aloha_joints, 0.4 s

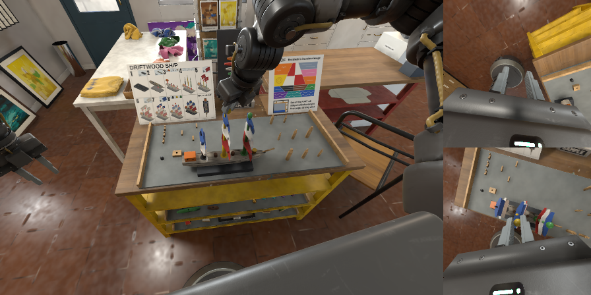R joints 120 30 -104 117 -69 2 -23, 540 -151 1128, 38 16 -91, 38 -93 0, 15. L joints 113 47 -126 87 -74 24 -11, 525 423 1001, -11 -9 -99, 67 -74 -1, 35. Torso joints 765. Base. Camera 125 -20 1456, 62 -16 -76, -26 -97 0
[1.974, 0.819, -2.200, 1.524, -1.289, 0.424, -0.186, 0.32, 2.096, 0.515, -1.815, 2.050, -1.203, 0.026, -0.402, 0.13, 0.765, 0.000, 0.000, 0.000]

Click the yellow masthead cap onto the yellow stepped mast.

[1.974, 0.818, -2.200, 1.523, -1.289, 0.424, -0.187, 0.32, 2.089, 0.508, -1.817, 2.030, -1.200, 0.024, -0.415, 0.00, 0.765, 0.000, 0.000, 0.000]
